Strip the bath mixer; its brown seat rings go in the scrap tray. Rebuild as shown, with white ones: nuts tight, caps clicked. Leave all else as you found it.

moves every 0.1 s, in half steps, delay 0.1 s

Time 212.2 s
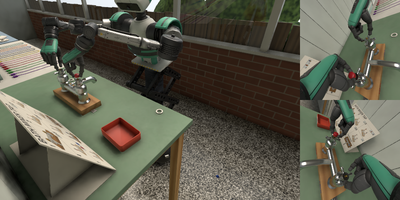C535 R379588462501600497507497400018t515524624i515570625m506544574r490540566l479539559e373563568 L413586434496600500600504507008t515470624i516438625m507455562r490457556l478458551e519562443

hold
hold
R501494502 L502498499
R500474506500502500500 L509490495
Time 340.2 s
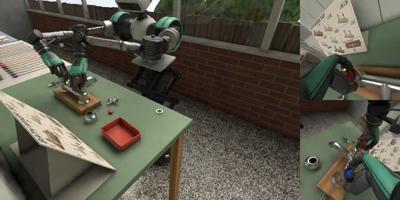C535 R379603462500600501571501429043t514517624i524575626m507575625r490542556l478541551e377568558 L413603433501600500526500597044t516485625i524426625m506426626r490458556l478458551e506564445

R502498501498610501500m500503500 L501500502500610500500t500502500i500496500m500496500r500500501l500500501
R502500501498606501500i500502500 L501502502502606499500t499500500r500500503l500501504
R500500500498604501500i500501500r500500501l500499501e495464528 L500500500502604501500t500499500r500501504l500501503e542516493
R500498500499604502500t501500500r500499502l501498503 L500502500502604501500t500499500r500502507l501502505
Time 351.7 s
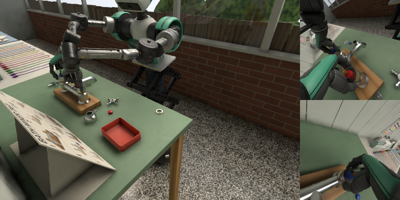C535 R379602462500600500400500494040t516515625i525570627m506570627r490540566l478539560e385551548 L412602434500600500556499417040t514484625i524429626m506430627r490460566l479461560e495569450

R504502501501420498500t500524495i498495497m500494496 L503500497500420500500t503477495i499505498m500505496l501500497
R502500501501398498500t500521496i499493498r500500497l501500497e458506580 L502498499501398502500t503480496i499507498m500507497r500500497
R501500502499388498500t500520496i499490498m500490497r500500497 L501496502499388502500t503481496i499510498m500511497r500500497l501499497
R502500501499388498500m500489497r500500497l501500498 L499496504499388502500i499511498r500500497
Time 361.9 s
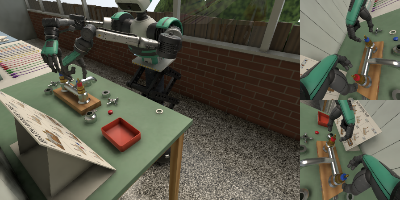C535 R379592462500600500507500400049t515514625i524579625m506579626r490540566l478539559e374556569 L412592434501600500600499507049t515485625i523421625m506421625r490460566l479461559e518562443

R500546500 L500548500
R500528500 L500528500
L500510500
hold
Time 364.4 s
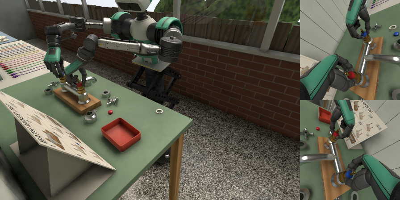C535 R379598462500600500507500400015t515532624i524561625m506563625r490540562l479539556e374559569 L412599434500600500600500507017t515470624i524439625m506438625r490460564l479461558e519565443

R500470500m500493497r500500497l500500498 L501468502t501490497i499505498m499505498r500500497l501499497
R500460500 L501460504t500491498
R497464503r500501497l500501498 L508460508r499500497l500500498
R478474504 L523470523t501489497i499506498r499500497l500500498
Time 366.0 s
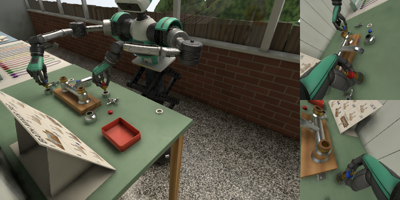C535 R350612466500600500507500400015t515531624i524561625m506562625r490543556l478542551e373567569 L434612456500600500600500507016t515469624i524439625m506439625r490457556l478459551e543568444

hold
hold
hold
hold
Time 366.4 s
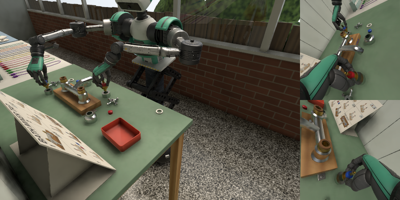C535 R350612466500600500507500400015t515531624i524561625m506562625r490543556l478542551e373567569 L434612456500600500600500507016t515469624i524439625m506439625r490457556l478459551e543569444

L500496500
hold
hold
hold
R502510499 L502510501
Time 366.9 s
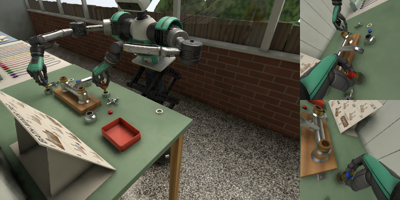C535 R350611466500600500507500400015t515531624i524561625m506562625r490543556l478542551e373567569 L434612456500600500600500507016t515469624i524439625m506439625r490457556l478459551e543569444

R504522501 L502522501
R504532501 L502532501
R500530500 L501532502
R500526500 L500526500
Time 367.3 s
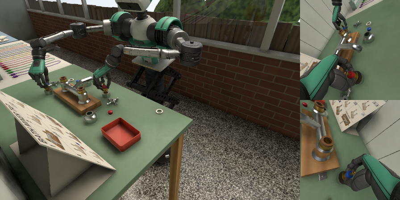C535 R350617466500600500507500400015t515531624i524561625m506562625r490543556l478542551e373569569 L435618456500600500600500507016t515469624i524439625m506439625r490457556l478459551e543571444

R500518500 L500518500
hold
hold
Rt500510497i499494498m500495498 Lt501490497i499505498m500505498
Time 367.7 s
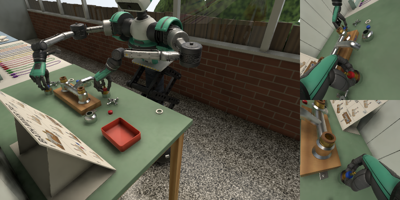C535 R350619466500600500507500400015t515531624i524560625m506562625r490543556l478542551e373570569 L435620456500600500600500507016t515469624i524439625m506439625r490457556l478459551e543571444

Rt500503499i499498499m500498499 Lt500497499i500502499m500502499
R500500500t500499500i500501500m500501500 Lt500501500i500499500m500499500
R500494500t500499500i500502500m500502500 L501496502t500501500i500499500
R500474500t500499500i500502500m500502500 L501474502t500502500i500498500m500498500
R500450500t500498500i500502500m500502500 L500450500t500502500i500497500m500498500
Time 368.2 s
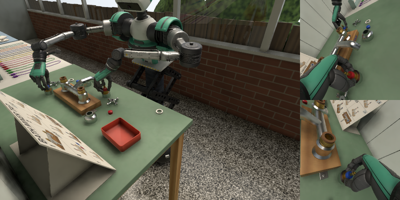C535 R350618465500600500507500400019t515529624i524562625m506564625r490543556l478542551e373570569 L435618456500600501600500507020t515472624i524438625m506437625r490457556l478459551e543571444

R501432502t500495500i500507500m500505500r500499501l500499501 L500436500t500505500i500494500m500494500r500501501l500501501e498474499
R502430506t500495500i500507500m500505500r500499502l500500503e501468502 L499434498t500510500i500489500m500489500r500501502l500501504e498472499
R504436522m500504500r500498506l500499504e497470519 L491436490t500508500i500490500r500502506l500501503
R506442544r500499504l501498506e492474546 L475436476m500493501r500501504l501501506
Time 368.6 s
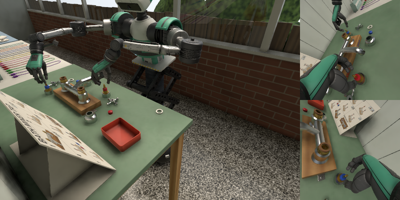C535 R351604467500600500507500400030t515524624i524569625m506569625r490542558l478542553e373564570 L434605455500600500600500507038t515480624i524427625m506427625r490458558l478460554e542566443

R509454576r500499507e488486576 L454448455r500501507l501501504
R511462599l500499502e490490598 L435458437r500501505l501501504
R512466611r500499503l500500502 L423470426r500501503l500500502
R515478614r500500502 L426490427499498502500r500500502
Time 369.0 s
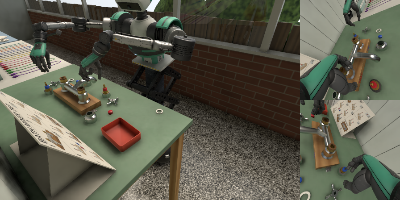C535 R353596485499600500507500400031t515524624i524570625m506570625r490540565l478540558e371562589 L422596443501600501600499507042t515482624i524425625m506425626r490460565l479461559e529563442

R515480614501498498500 L442508439499498502500
R514484610 L459524457
R514488594l501499501 L479536477
R512492572 L493542491
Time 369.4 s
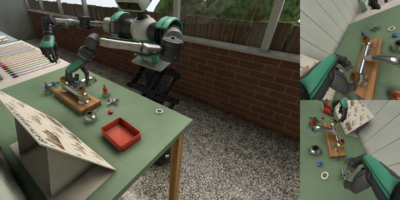C535 R355593507500600499507499400031t515523624i524570625m506570625r490540566l478539559e374564609 L413600434500600501600500507042t515482624i524425625m506424626r490459566l478461559e520565443

R507496540 L499528498
hold
R500500500 L500500500
hold
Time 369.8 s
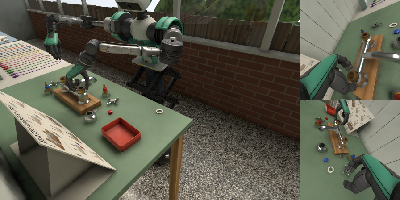C535 R356592512500600500507500400031t515523624i524570625m506570625r490540566l479539560e376564613 L413604434500600500600500508042t515482624i524425625m506424626r490459566l478461559e520567443

Lt500497500i500501501m501503500
Lt500495500i500504501m501506500
Lt500495500i500504500
Lt500496500i500506500m500506500
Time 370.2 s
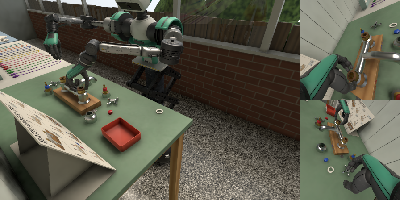C535 R356592512500600500507500400031t515523624i524570625m506570625r490540566l479539560e376564613 L413604434500600500600500508034t515478624i524428626m507429626r490459566l478461559e520567443

Lt500496500i500506500m500506500
Lt500501500i500505500m500506500
Li500506500m500501500
Li500506500
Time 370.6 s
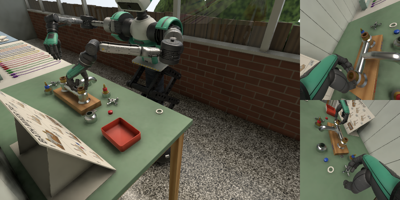C535 R356592512500600500507500400031t515523624i524570625m506570625r490540566l479539560e376564613 L413604434500600500600500508029t515478625i524434626m507433626r490459566l478461559e520567443

Li500506500
Lt500495499i499502499m500505498
L502500499t501490498i499503498m499507498r500500498l501500498
Lt501487497i499505497m499508497r500500497
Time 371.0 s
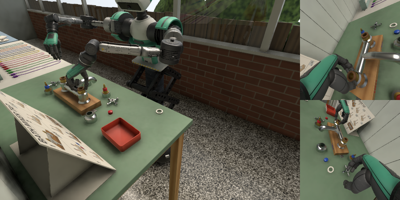C535 R356592512500600500507500400031t515523624i524570625m506570625r490540566l479539560e376564613 L412604434500600500600500508027t515477624i524436626m507434626r490459566l479461559e520567443

L502498499t500490498i499505498m499506498l501500497
L502488499t500493499i499504499m500505498r500500497
L504476499m500506498r500500497l500500498
L508472492m500505498l500500498
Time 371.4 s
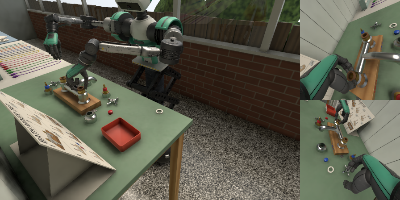C535 R356592512500600500507500400031t515523624i524570625m506570625r490540566l479539560e376564613 L413602434500600500600500508026t515476624i523437625m506435625r491460562l479461556e520566443

L518476483500502500500r499500497l500500498e512486499
L539488460i500502500l500499498
L559498442500504500500t500492499r500499497l500499498
L572506430500504500500
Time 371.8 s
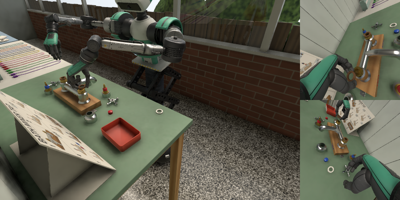C535 R356592512500600500507500400031t515523624i524570625m506570625r490540566l479539560e376564613 L420599427499600500600501506026t515476624i524437625m506435625r490459559l478460553e526565442

L577510425500506500500
L577514425t499492498r500499499l500499499e546508502
L575518425499506498500e540506503
L575518425e534508503
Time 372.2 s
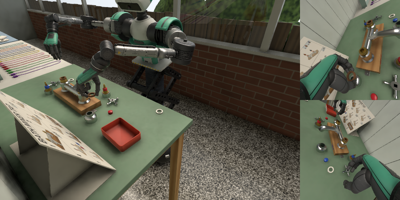C535 R356592512500600500507500400031t515523624i524570625m506570625r490540566l479539560e376564613 L435601411499600500600501502025t514476624i524437625m506435625r490458557l478459552e536567442

L575522425501504498500r499499499e526514503
L575520425502504499500e521510502
L575522425500506500500e515508502
L575524425e511508501
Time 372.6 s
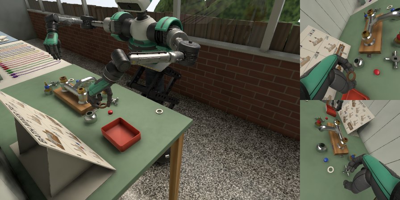C535 R356592512500600500507500400031t515523624i524570625m506570625r490540566l479539560e376565613 L451606396500600500600500499025t514476624i524437625m506435625r490457557l478458552e540570443

L573526428500506500500l500500499e500506500
L573530428499506498500
L568532431i500503499
L554532448499504498500t501491498m500506498
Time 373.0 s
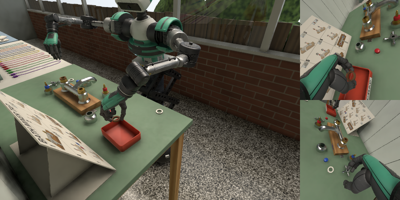C535 R356592512500600500507500400031t515523624i524570625m506570625r490540566l479539560e376564613 L465612381500600500600500496025t514476624i524437625m506435625r490457556l478458551e539571443

L538530465t501492499
L518518483
L507506494498500501500m500505499
L500498500i499502499
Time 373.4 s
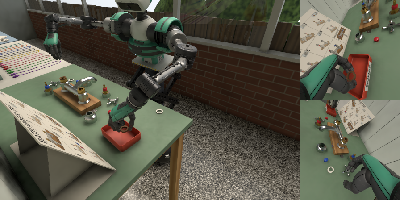C535 R356592512500600500507500400031t515523624i524570625m506570625r490540566l479539560e376564613 L470616376500600500600500494025t515476624i524437625m506435625r490457556l478458551e536573443

hold
L500500500
L499514496
L498528494
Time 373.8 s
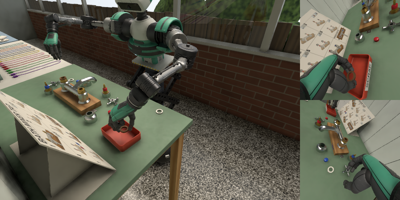C535 R356592512500600500507500400031t515523624i524570625m506570625r490540566l479539560e376564613 L470617376500600500600500494025t515476624i524437625m506435626r490457556l478458551e536573443

L496540495
L498540499
L500532500
L502520499
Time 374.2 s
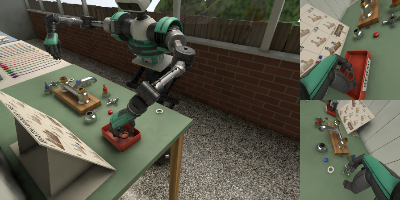C535 R356592512500600500507500400031t515523624i524570625m506570625r490540566l479539560e376564613 L470625375500600500600500494025t515476624i524437625m506435626r490457556l478458551e535576443

L500508500
hold
L501502502
hold
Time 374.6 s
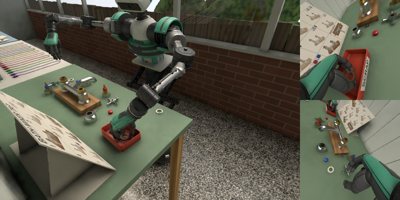C535 R356592512500600500507500400031t515523624i524570625m506570625r490540566l479539560e376564613 L470626375500600499600500494025t515476624i524437625m506435626r490457556l478458551e535577443

Lt500494499i500501500m500504499
L502500499t500498500m500501500
Lt500501500i500499500m500499500
L500498500t500501500i500499500m500499500
L500494500t500502500i500498500m500498500
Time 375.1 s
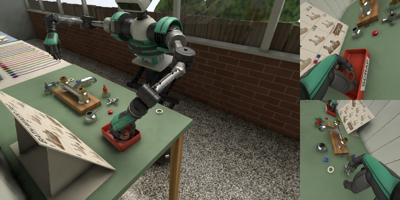C535 R356592512500600500507500400031t515523624i524570625m506570625r490540566l479539560e376564613 L470626375500600499600500494028t514478625i524436625m506434626r490457556l478458551e535577443

L500474500t500502500i500497500m500497500
L500452500t500505500i500492500m500493500r500501501l500501501
L497438505i500491500m500492500r500502504
L489438511t501502500r500501504l501502505e506472498
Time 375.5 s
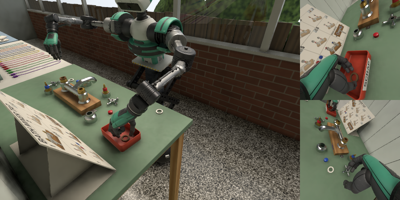C535 R356592512500600500507500400031t515523624i524570625m506570625r490540566l479539560e376564613 L470620375500600500600500494037t514481625i524430625m506429626r490458557l478459551e535574443

L469444529500498500500i500496500l501501504e512476499
L447450550r500501505l501502504e517482501
L433456566500498500500r500501505l501500504e515486500
L427464572502496499500
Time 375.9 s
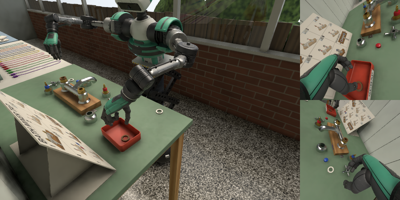C535 R356592512500600500507500400031t515523624i524570625m506570625r490540566l479539560e376564613 L462608382500600499600500495043t515482625i524425625m506424626r490460563l478461556e538570443

L423470573r500500502l500500502
L421474574501496502500l500500501
L421478576
L422480578501498502500e479488498
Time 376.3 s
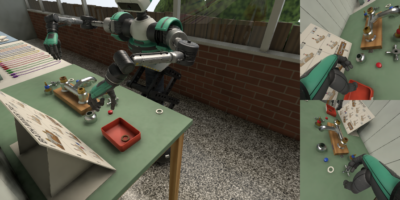C535 R356592512500600500507500400031t515523624i524570625m506570625r490540566l479539560e376564613 L447603397500600500600500498043t515482625i524425625m506424626r490460566l478461559e537569443

L423480575500498500500
L421480576500496500500
L421484576
L421486576501496502500
